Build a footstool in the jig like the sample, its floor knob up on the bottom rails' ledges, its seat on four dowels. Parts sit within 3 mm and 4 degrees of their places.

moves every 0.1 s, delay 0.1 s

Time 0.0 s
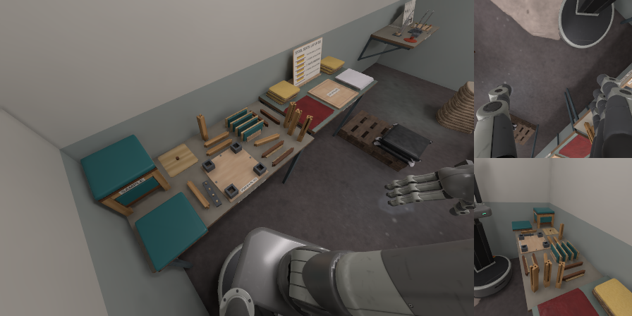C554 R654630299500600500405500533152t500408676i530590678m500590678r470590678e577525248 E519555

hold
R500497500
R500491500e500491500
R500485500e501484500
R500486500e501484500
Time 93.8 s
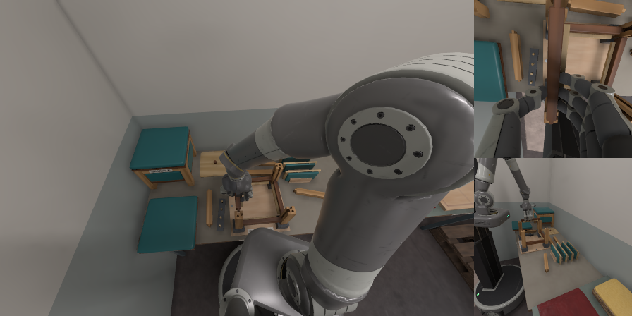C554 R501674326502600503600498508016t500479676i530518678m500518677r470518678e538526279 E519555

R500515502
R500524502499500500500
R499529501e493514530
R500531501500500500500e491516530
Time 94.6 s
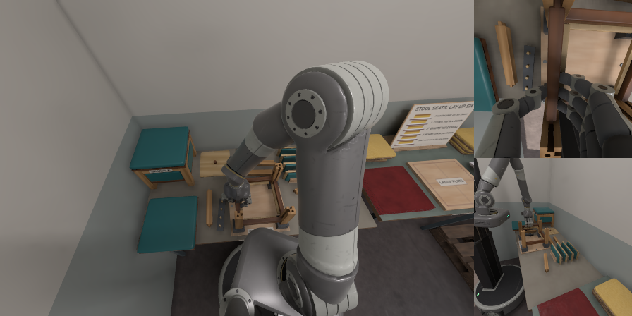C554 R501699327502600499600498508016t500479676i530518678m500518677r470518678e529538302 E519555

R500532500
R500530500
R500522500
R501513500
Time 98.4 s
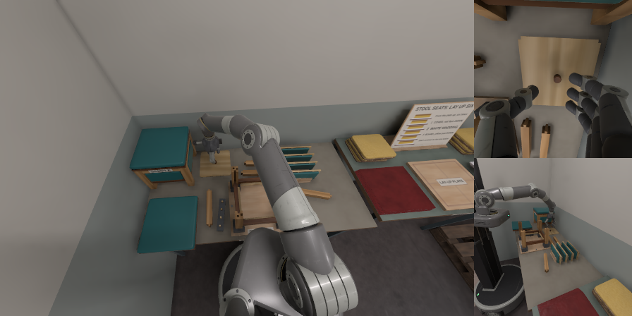C554 R464718408500600499492501600054t500460676i530538678m500537678r470538678e519603341 E519555

R500504501
hold
hold
R501510504t500504500i500495500m500496500r500495500
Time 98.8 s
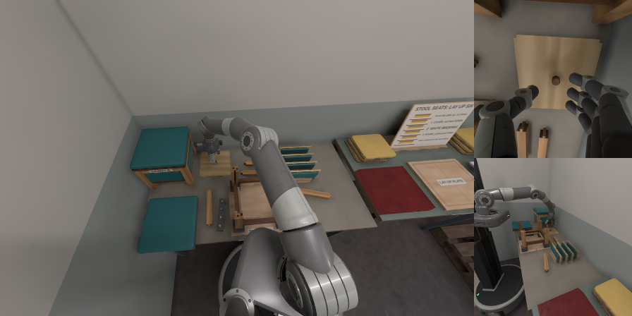C554 R464718409500600500493500600054t500460676i530538678m500537678r470538678e519603341 E519555

R501522507t500505500m500495500
R500529505t500505500i500495500m500495500r500495500
R499527502t500505500i500494500m500495500r500495500
R499521499t500505500i500495500m500495500r500495500
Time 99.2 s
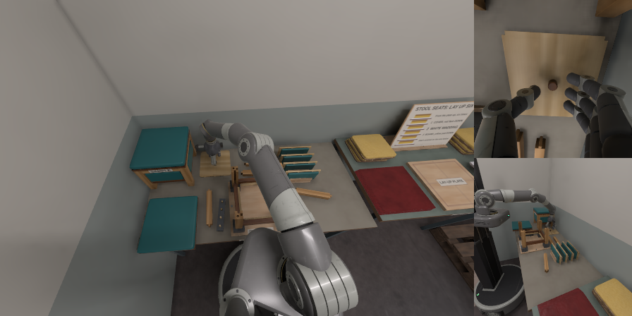C554 R464729411500600500493500600044t500465676i530532678m500532678r470532678e516614341 E519555

R500515499t500505500i500495500m500495500r500495500
Rt500505500i500495500m500495500r500495500
R500502500t500505500i500495500m500495500r500495500
Rt500505500i500495500m500495500r500495500
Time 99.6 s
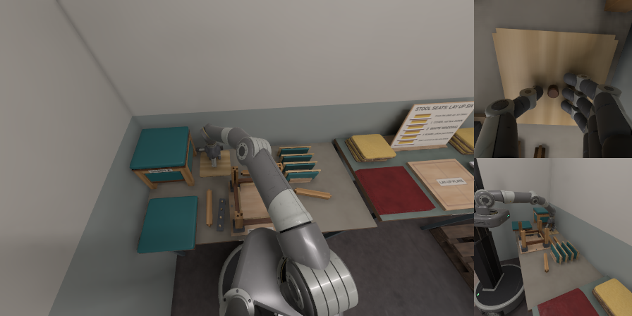C554 R464733411500600500493500600032t500470676i530526678m500526678r470526678e516617341 E519555

Rt500505500i500495500m500495500r500495500
Rt500505500i500495500m500495500r500495500
Rt500505500i500495500m500495500r500495500
R501500499t500505500i500495500m500495500r500495500
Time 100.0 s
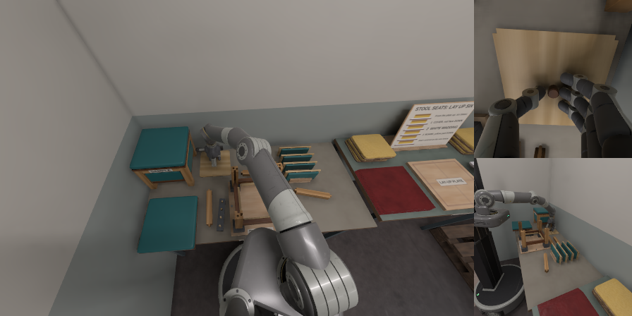C554 R464732411500600500493500600023t500475676i530520678m500521678r470521678e516617341 E519555

R501501498t500505500i500495500m500501500r500495500
R500501498t500505500i500495500m500501500r500495500e504500501
R500501498t500500499i500494500r500495500
R501501498t500499500i500494500r500495500
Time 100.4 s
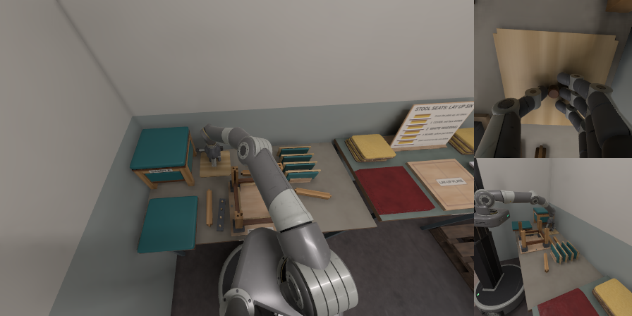C554 R464733410500600500493500600020t500479676i530514678m500522679r470515678e517617341 E519555

R500501498i500494500r500495500
R500501497i500494500r500494500
R500501497r500494500
R500501497t500505499i500498499m500496499r500498499
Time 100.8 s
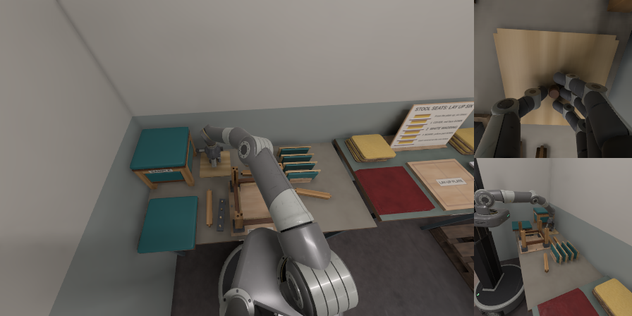C554 R464733409500600500493500600021t500478676i530508678m500523679r470509678e517615341 E519555

Rt500510497i500497498m500493498r500498498
Rt500513495i500496497m500491497r500497497
R500500499
Rt500511496i500496499m500490498r500496499
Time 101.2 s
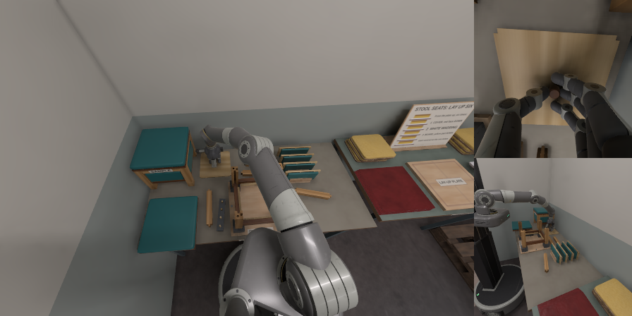C554 R464733409500600500493500600017t500482675i530504676m500523678r470505676e518615341 E519555

Rm500489497
R500498500r500498500
R500489500m500488497
R501475500
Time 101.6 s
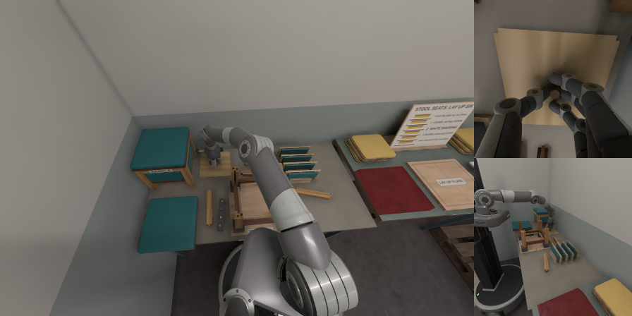C554 R464732408500600500493500600017t500483675i530501676m500523679r470503676e518613341 E519555

R501458500
R500446500i500499500m500486496r500499500
R500440500
R500439500
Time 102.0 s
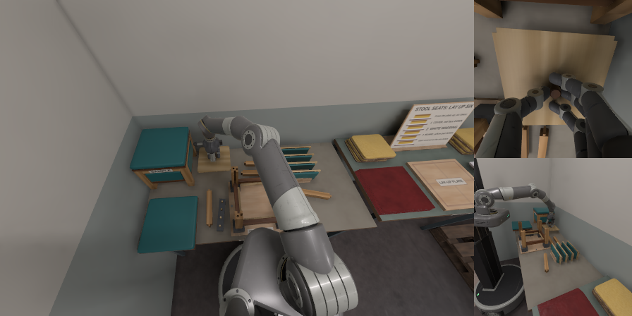C554 R464710408500600501493499600017t500483675i530501676m500523679r470502676e521597340 E519555

R501438499e508466492
R503439496
R510442490
R517446481
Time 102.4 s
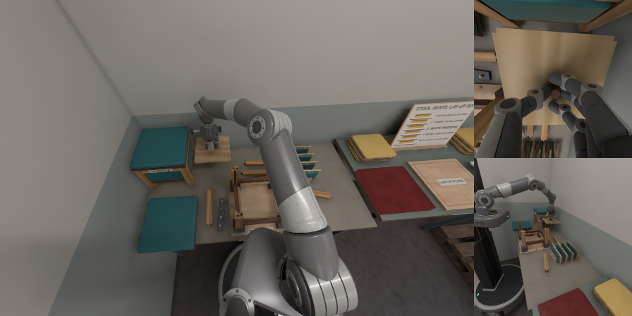C554 R466683406500600501493499600017t500483675i530501676m500523679r470502675e526579335 E519555

R526455471
R533465464
R537476460e535456475
R539483457m500485495
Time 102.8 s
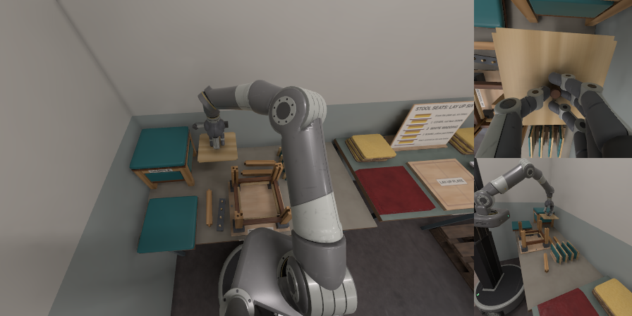C554 R481667390500600501493499600017t500483675i530501676m500523679r470502675e539557325 E519555

R540490455
R541494454
R541496454
R541498455
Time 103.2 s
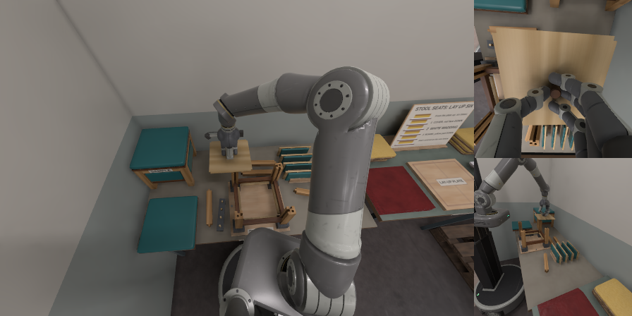C554 R496665372500600501492499600017t500483675i530501676m500523679r470502675e551541309 E519555

R541499455
R541498454e517477460
R541498454
R541499455
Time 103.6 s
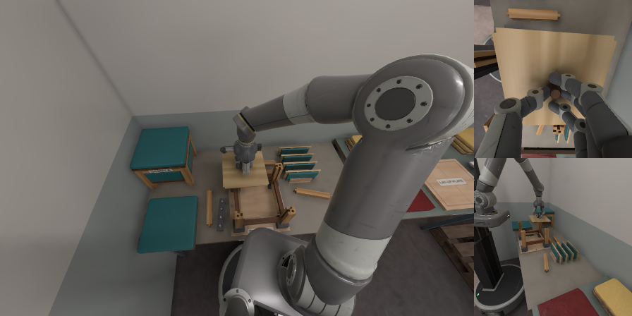C554 R514664352500600501493499600017t500483675i530501676m500523679r470502675e558530290 E519555

R539503457
R536507460
R524514473
R511519487
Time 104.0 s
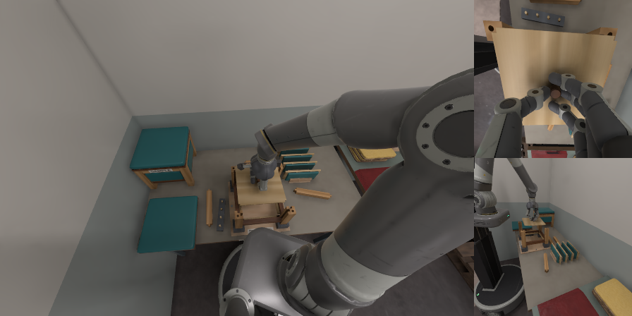C554 R529668336500600501493499600017t500483675i530500676m500523679r470502675e557525276 E519555

R504514497
hold
hold
hold
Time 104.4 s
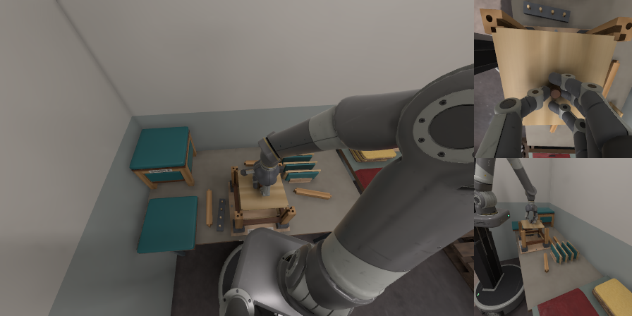C554 R530671335500600500493500600017t500483675i530500676m500523679r470502675e559526279 E519555

R500503502504500499500
R499506502507499500500
R499506500
R500506500502500500500
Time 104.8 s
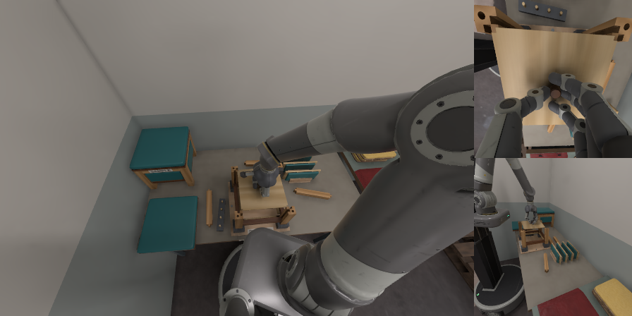C554 R530673335500600506492494599017t500483675i530500676m500523679r470502675e557525278 E519555

R500507501
R500509500
R500518499t500509497m500484494
R500527499
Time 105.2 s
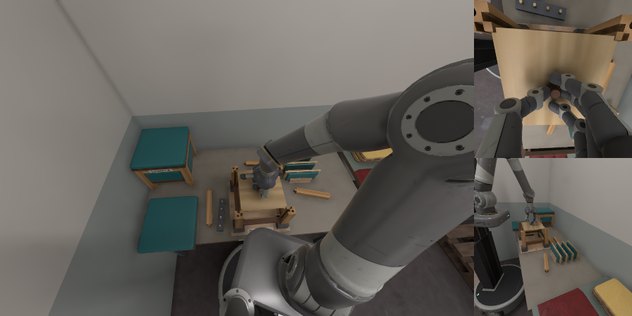C554 R530679336500600507492493599017t500483675i530500676m500523679r470502675e558527284 E519555

R500533500
R500536500
R500536499
R500536499
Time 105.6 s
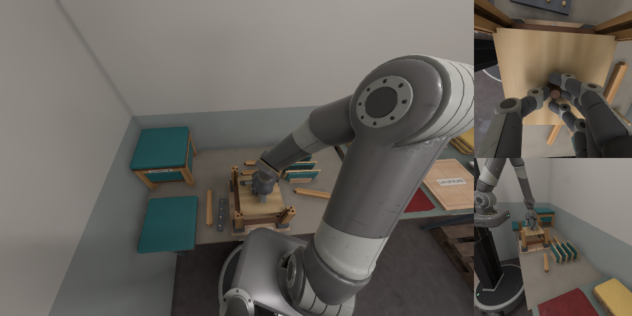C554 R530697335500600506492494599017t500483675i530500676m500523679r470502675e554535300 E519555

R500536500
R499534500e467521528
R500525500e469517519
R501516500e471511510
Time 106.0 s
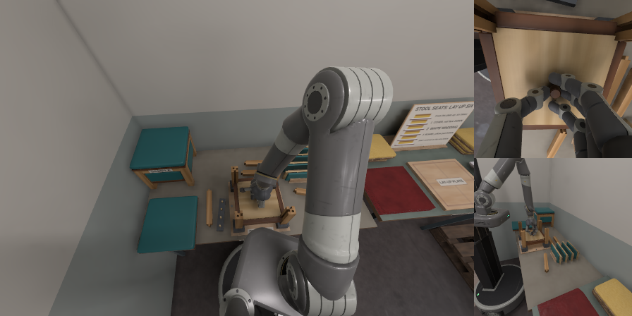C554 R530710335500600506492494599017t500483675i530500676m500523679r470502675e542544312 E519555

R500507500e481505503
Re492501499
R500499501
hold
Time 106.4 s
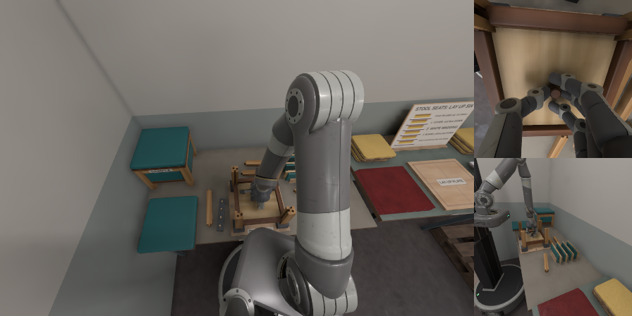C554 R529711335500600507492493599017t500483675i530500676m500523679r470502675e538545313 E519555

Rt500506498i500499500m500487496
Rt500502499i500499500m500496499e496499499
Rt500499500i500501500m500501500r500501500
Rt500498500i500503500m500502500r500503500
Rt500497500i500505500m500503500r500504500
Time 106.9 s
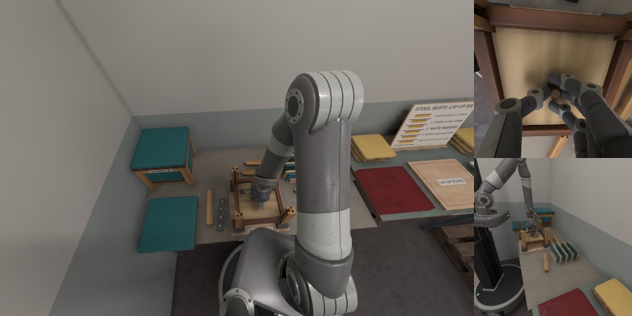C554 R530711335500600507492493599019t500482675i530500676m500525679r470502675e537545313 E519555

Rt500496500i500506500m500504499r500505500
R500499500t500486500i500522502m500510499r500520502
R500499500t500477500i500523502m500517499r500529502
Ri500528502m500516499
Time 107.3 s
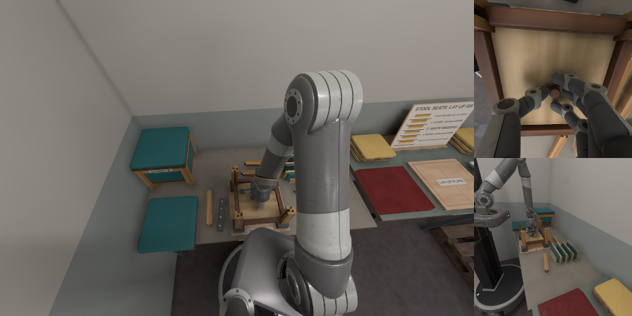C554 R530711335500600507492493599033t500475675i530513677m500531679r470514676e537545313 E519555

Rt500488500i500520501m500508499r500519501
R500499500m500500499e503499499
R500492500i500506500m500496500e515495496
R501484500e527489490
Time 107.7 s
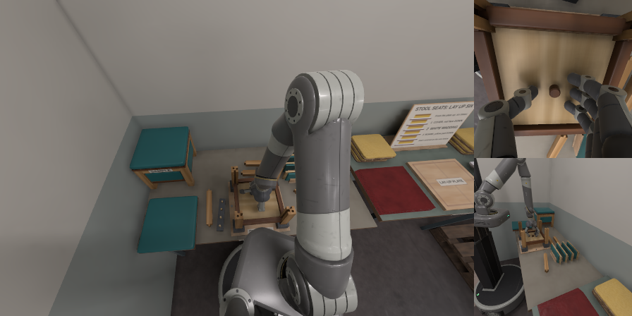C554 R529710335500600507492493599059t500459676i530537678m500542678r470537678e540544312 E519555

R503474500e533483481
R505466499e535479471
R516461499e533476462
R529461499500500500500e527476456
